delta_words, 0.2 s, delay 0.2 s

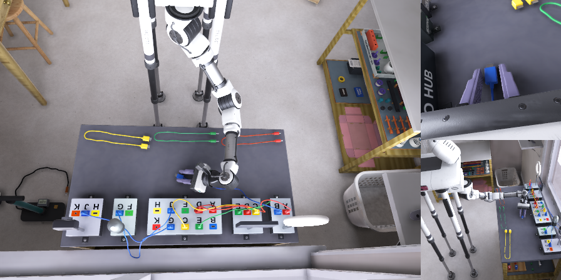R -3 1183 330, -82 53 19, 23 1 97, 29. Base. Camera 1980, 9 92 39, 99 -10 0

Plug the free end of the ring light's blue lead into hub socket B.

R right 2 near 2 cw 2 close 29 B500500500
